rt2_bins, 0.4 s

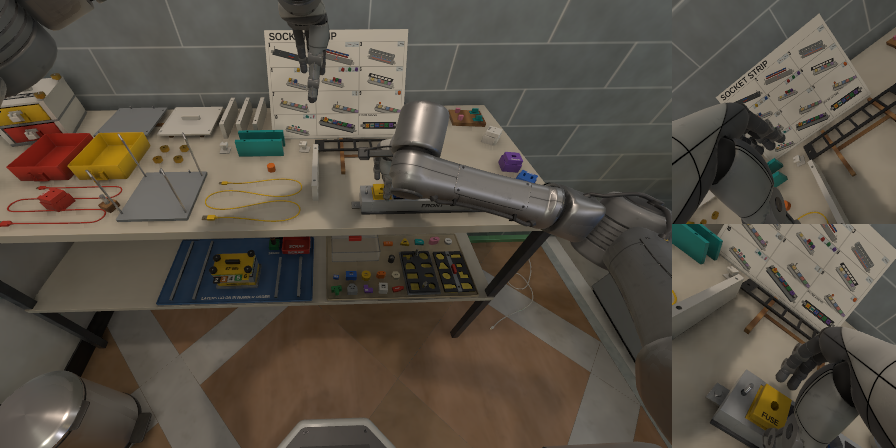R 643 -130 922, 1 0 -100, 100 0 1, 52, tips 13 16 134, 26 85 135, 7 85 135, -11 43 71. L 695 16 1138, 0 0 -100, -100 0 0, 104, tips 9 10 133, 25 -112 135, 7 -113 135, -11 -113 131. Base. Camera 135 -3 1364, 66 -2 -75, -3 -100 0

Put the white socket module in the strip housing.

0 128 128 153 128 128 128 126 128 128 128 128 128 128 128 128 128 128 128 128 128 128 128 128 128 128 0 128 128 128 128 128 128 128 128 128 128 128 128 128 128 128
